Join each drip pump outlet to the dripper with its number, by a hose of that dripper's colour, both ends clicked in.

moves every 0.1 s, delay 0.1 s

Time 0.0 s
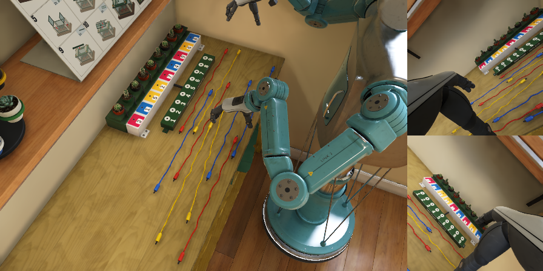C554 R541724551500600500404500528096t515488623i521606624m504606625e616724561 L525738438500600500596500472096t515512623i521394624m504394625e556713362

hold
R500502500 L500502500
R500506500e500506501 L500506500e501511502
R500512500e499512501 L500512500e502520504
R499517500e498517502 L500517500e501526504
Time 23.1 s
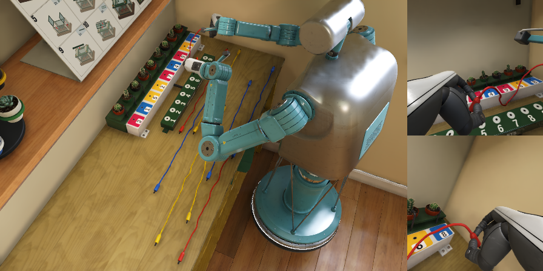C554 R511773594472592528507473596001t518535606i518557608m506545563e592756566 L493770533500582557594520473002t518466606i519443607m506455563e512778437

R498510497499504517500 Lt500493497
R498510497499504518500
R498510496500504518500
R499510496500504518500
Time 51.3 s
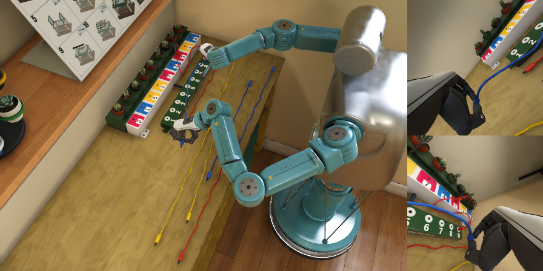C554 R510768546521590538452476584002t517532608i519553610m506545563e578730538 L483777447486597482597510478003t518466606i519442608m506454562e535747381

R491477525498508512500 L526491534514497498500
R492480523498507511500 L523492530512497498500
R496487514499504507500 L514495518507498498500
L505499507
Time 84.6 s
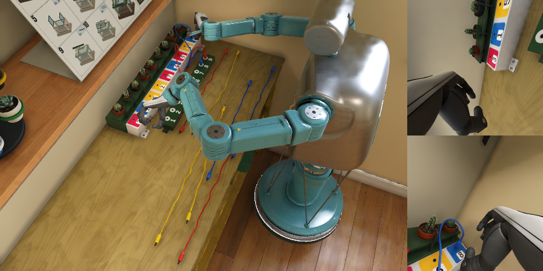C554 R493770595473589538496460591027t516518607i516576607m507543574e574750580 L451772458473571434593500462011t517472606i518435608m507456574e511728412

R498501488503489485500
R498501487503490485500
R498502486504490485500
R498501487504489485500
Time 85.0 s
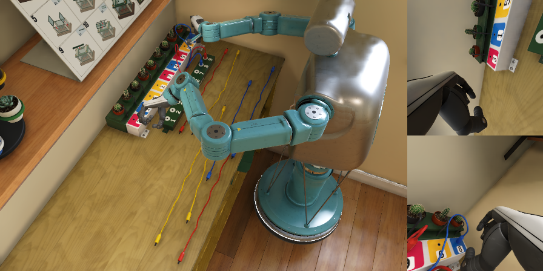C554 R492771590488591539472459587027t516518607i516576607m507543574e572748578 L451772458473571434593500462011t517472606i518435608m507456574e511728412

R498502487504489484500
R498502487504490485500
R497501487503490485500
R497501487503489485500
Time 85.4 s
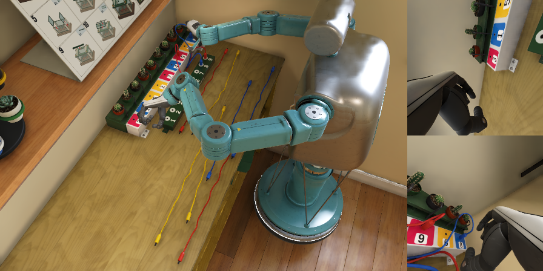C554 R492772584502590544449463578027t516518607i516576607m507543574e570745575 L451772458473571435593500462011t517472606i518435608m507456574e511728412

R498502487504489485500e494490493
R498502487504489485500e493490491
R497501487504490484500
R497501487504490484500
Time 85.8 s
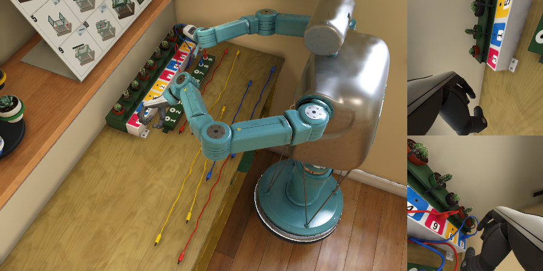C554 R491772579515585550430473566027t516518607i516576607m507543574e567742571 L451772458473571435593500462011t517472606i518435608m507456574e511728412

R498502487503489485500
R498502487503490486500
R499501492502494492500
R499500497501498497500
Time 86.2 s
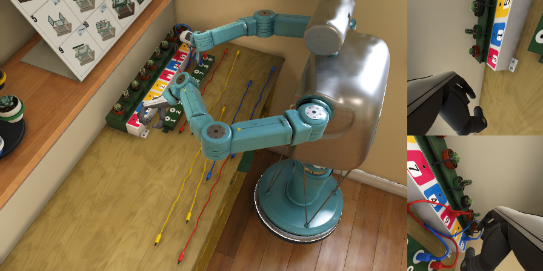C554 R491773574526578558416488553027t516518607i516576607m507543574e564739566 L451772458473571434593500462011t517472606i518435608m507456574e511728412

hold
hold
hold
B497504500
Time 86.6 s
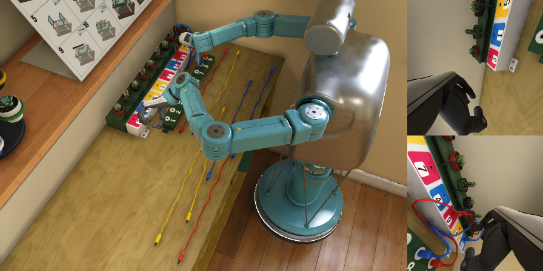C554 R490773573527576559415490552027t516518607i516576607m507543574e564739565 L451772458473571435593500462011t517472606i518435608m507456574e511728412

B491510500
B485517500
B480523500
B475529500
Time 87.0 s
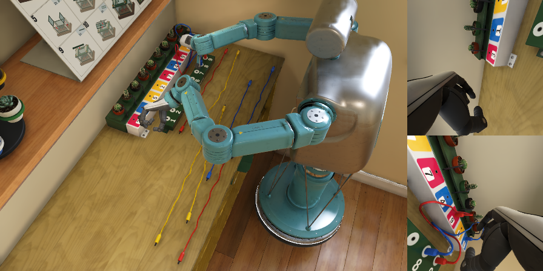C554 R492773568527576559415490552027t516518607i516576607m507543574e565739560 L452772453473571434593500462011t517472606i518435608m507456574e512728407

B470535500
B466540501
B462544501
B459547500
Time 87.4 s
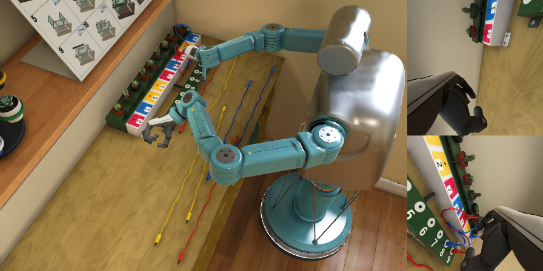C554 R498773549527576559415490552027t516518607i516576607m507543574e571739540 L458772433473571434593500462011t517472606i518435608m507456574e518728387

B458549500
B457550500
R500500500 B456550500
B457550500
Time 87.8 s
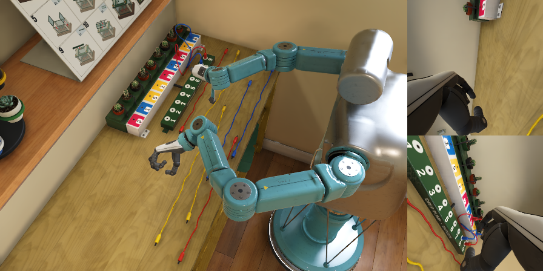C554 R506773521526576559415490552027t516518607i516576607m507543574e579739513 L466772405473571434593500462011t517472606i518435608m507456574e526728360

B458549501
B460546501
B463543500
B466539500
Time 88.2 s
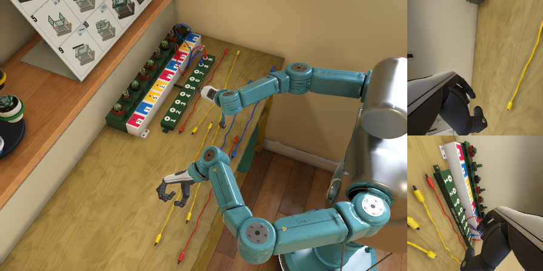C554 R514772492526576559415490552027t516518607i516576607m507543574e588739485 L475772377473571435593500463011t517472606i518435608m507456574e535728331

B470534500
B475529500
B481523500
B486517500
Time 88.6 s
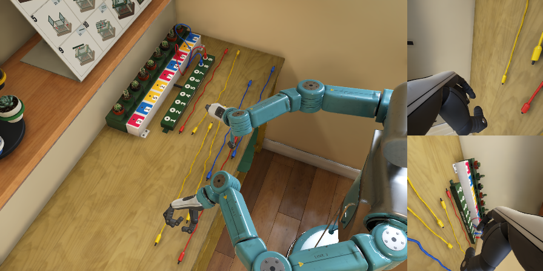C554 R521772472526576559415489552027t516518607i516576607m507543574e594739465 L481772357473571435593500462011t517472606i518435608m507456574e541728311

B491510500
hold
hold
hold
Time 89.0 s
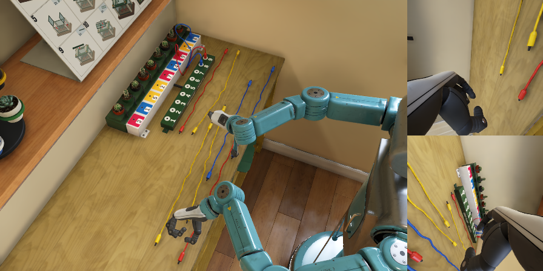C554 R522772466526576559415489552027t516518607i516576607m507543574e596739458 L483772350473571435593500462011t517472606i518435608m507456574e543728305

hold
hold
hold
R501503500 L500503500
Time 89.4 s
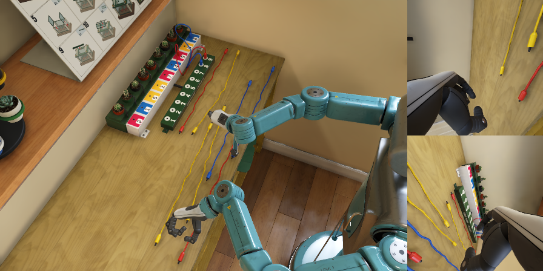C554 R522772467526576559415490552027t516518607i516576607m507543574e596739459 L483772351473571434593500463011t517472606i518435608m507456574e543728305

R509516500501498497500t501505499i501494500 L499517498
R517532500501496495500t501505500i501490501 L498533497
R521543500501495494500i501495500 L498543497
R521546500502495493500t500502500i500495500 L498546496
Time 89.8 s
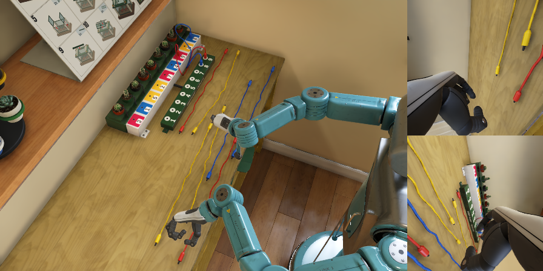C554 R526779466527575560413492549021t517521606i517571608m507543574e598743461 L482780350474571434593500463011t517472606i518435608m507456574e543732305

R515542500502496493500 L499542497e501517505
R508535499501497495500t500498500i500499500 L499534499e500512507
R504521499500498497500t500503499i501494498m500500499 L500519500
Rt500501500i500499500m499500500
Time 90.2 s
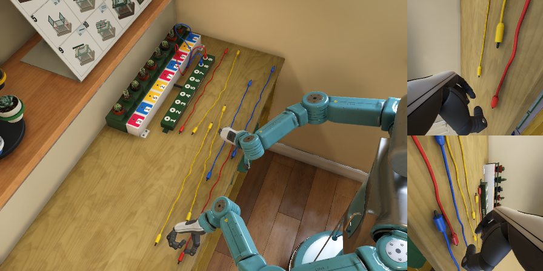C554 R533797466530571564410499543017t517523606i517567608m507543574e602753464 L482797349474571434593500463011t517472606i518435608m507456574e544739307

Rt500504500
Rt500503500i500499500
Rt501510497i502491496m500500497
Rt501501500i500501500m501500500
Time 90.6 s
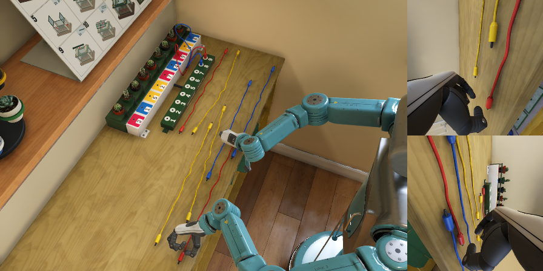C554 R533799466530571564410500543013t517526606i518565607m506543574e602754463 L482799349473571434593500463011t517472606i518435608m507456574e544740307

R499500501t500500501m500500501
hold
hold
hold
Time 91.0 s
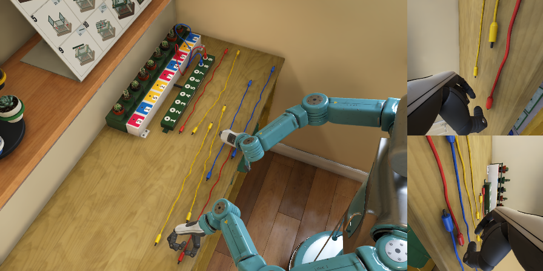C554 R533799467530571564410500543011t517528606i518565607m506543574e602754463 L482799349473571434593500463011t517472606i518435608m507456574e544740307

R501507503500498500500 L500511497500501500500
R502515505500496500500 L500522495500502500500
R501518505 L500523496
R499516502500498500500 L500517499500501500500
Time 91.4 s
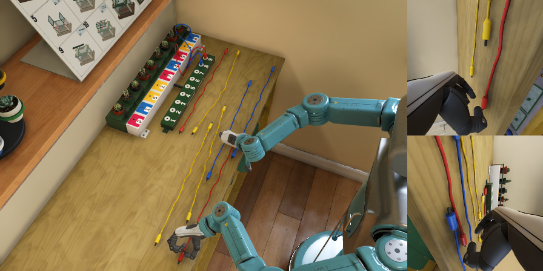C554 R533802468529571565408500540011t517528607i518566607m506543574e603755465 L482803348473571435592500461011t517472606i518435608m507456574e544742307

R494510501500494500500e501500502
R488503503500489500500 L500503500
R485500504500487500500
R484501504500486500500
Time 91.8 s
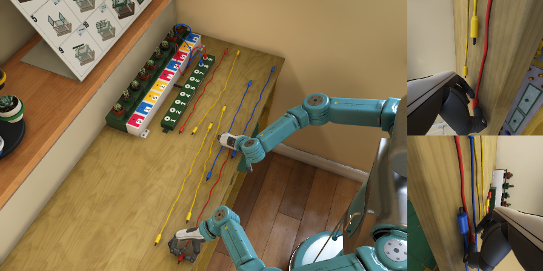C554 R530806469523570567405500532011t517528607i518566607m506543574e604756466 L482807348472571435592500461011t517472606i518435607m507456574e545744307

R484501504500486500500t501500499 Lt501500501
R486501503500488500500 Li500499501
R493503501500493500500
R500505500499497500500
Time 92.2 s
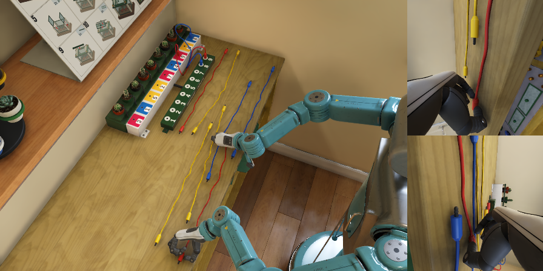C554 R524806471509570571401500513011t517528606i518566607m506543574e605755469 L482807348472571435592500461011t517472606i517435607m507456574e545744307

R502505499
R501505499500500500500t500500501i500500501 Lt502501501
hold
R501504499
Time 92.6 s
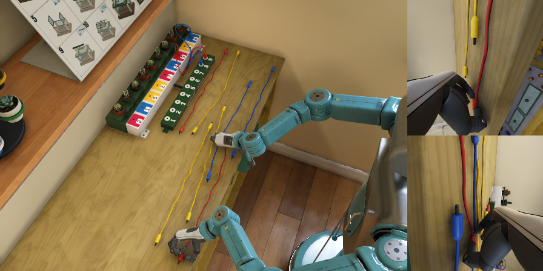C554 R523807471507571571400499510011t518528606i517566607m506543574e606755470 L482807348472571435592500461011t517471606i518435608m507456574e545744307

hold
R502501499
R504498499 Li499498501
R507499499
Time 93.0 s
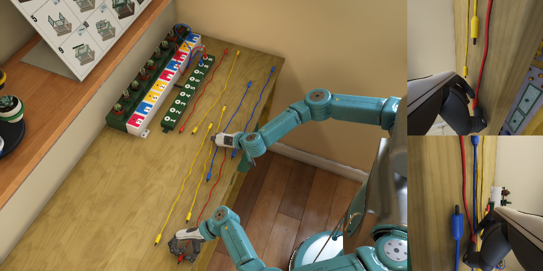C554 R524806470507571571400499510012t518528607i517567608m506543574e606755470 L482807348472571435592500461011t517472606i518435608m507456574e545744307

R508501500i500499500 Lt502501501
R505504500
R502505500
R500504500
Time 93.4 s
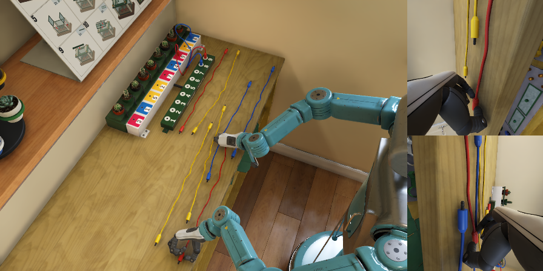C554 R526807470507570571400500510012t518528607i517566608m506543574e607756472 L482807348472571435592500460011t517472606i517434608m507456574e545744307

Lt503502501i500499500
Ri500499499
hold
Rt501503500i501496499 Lt501498501i500503500
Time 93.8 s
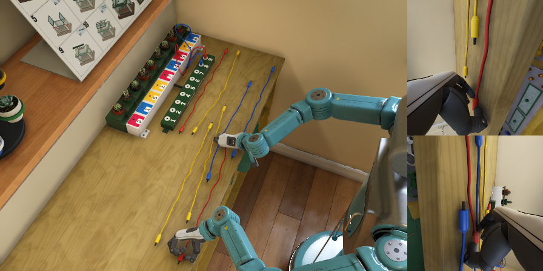C554 R526807470507570571400500510012t517528606i517566608m506543574e608756472 L482807348472571435592500461012t517472606i517433608m507456574e545744307

Rt501505500i501495500 Lt501495500i501505500
hold
Ri500495500 Li501505500
Ri500495500 Lt500498500i500505500
